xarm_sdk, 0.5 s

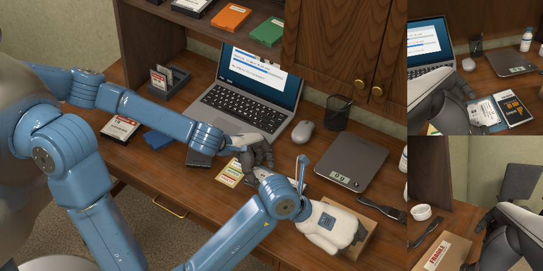R 463 -785 901, 47 4 -88, 7 -100 -1, 54, tips 21 15 177, 22 118 178, 9 62 105, -14 57 94, -30 56 85. L 596 -480 790, 5 -45 -89, -99 -11 0, 45, tips 21 -21 176, 21 -113 178, 9 -62 106, -14 -57 94, -31 -56 85. Camera -465 -1047 2204, 56 42 -72, 58 -82 -3
right.set_servo_cartesian([462.9, -785.2, 900.7, -179.6, -28.4, 3.8])
right.set_gripper_position(337)
right.move_thumb(21.3, 14.9, 176.6)
right.move_index(21.6, 118.4, 178.2)
right.move_middle(9.1, 62.2, 105.1)
right.move_ring(-14.2, 56.7, 93.6)
right.move_little(-30.1, 55.6, 84.7)
left.set_servo_cartesian([596.3, -480.3, 790.4, 179.8, -27.2, -83.8])
left.set_gripper_position(281)
left.move_thumb(21.0, -20.8, 176.3)
left.move_index(21.2, -112.8, 177.7)
left.move_middle(8.7, -61.5, 105.6)
left.move_ring(-13.9, -57.4, 94.3)
left.move_little(-30.5, -55.8, 84.5)

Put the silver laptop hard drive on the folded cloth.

right.set_servo_cartesian([462.9, -785.4, 900.5, -179.6, -28.4, 3.8])
right.set_gripper_position(335)
right.move_thumb(21.3, 15.2, 176.6)
right.move_index(21.6, 119.1, 178.1)
right.move_middle(9.1, 62.2, 105.2)
right.move_ring(-14.2, 57.1, 92.7)
right.move_little(-30.5, 55.6, 84.2)
left.set_servo_cartesian([593.3, -475.8, 819.5, 179.8, -27.2, -83.8])
left.set_gripper_position(279)
left.move_thumb(20.9, -21.0, 176.3)
left.move_index(20.7, -112.6, 177.7)
left.move_middle(8.6, -61.5, 105.8)
left.move_ring(-13.9, -57.1, 93.7)
left.move_little(-29.7, -55.8, 84.2)
